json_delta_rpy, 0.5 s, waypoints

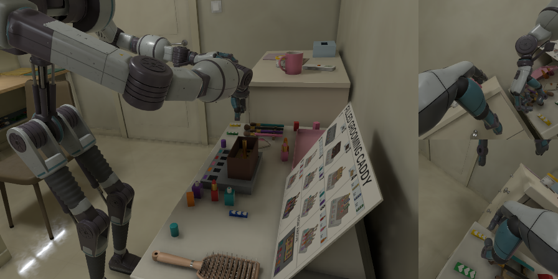R 583 381 42, -1 -1 -100, -7 100 -1, 14, tips 24 34 133, 26 82 136, 8 55 92. L 491 498 206, 67 -6 -74, -74 7 -67, 119, tips 22 14 152, 30 -130 154, 6 -130 154. Base. Camera 864 -794 528, -31 84 -44, 95 31 -7

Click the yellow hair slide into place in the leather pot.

{"right": {"position": {"x": 0.1, "y": 3.3, "z": -13.0}, "rotation": {"roll": 0.0, "pitch": -0.2, "yaw": -0.2}, "grip": 0.13, "index": {"index_x": -0.2, "index_y": 0.6, "index_z": -0.2}, "middle": {"middle_x": 0.0, "middle_y": -0.4, "middle_z": -0.6}}, "left": {"position": {"x": -0.4, "y": -0.5, "z": -0.4}}, "base": {"forward": 0.1, "left": 0.2, "turn_left": 0.0}}
